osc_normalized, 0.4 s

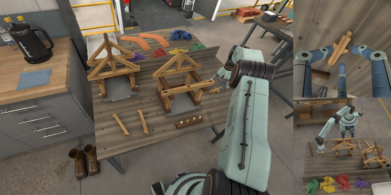R 495 -463 847, 0 0 -100, 100 4 0, 49, tips 0 -33 147, 28 16 147, -28 17 146. Base. Head -17 53. Camera 43 188 1526, 58 -18 -80, -30 -96 0

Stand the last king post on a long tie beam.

[0.004, -0.002, -0.046, 0.000, 0.000, 0.000, 0.20, 0.000, -0.039, 0.000, 0.039, 0.020, 0.000, -0.039, 0.018, 0.000, 0.000, 0.000, 0.000, 0.000, 0.000]
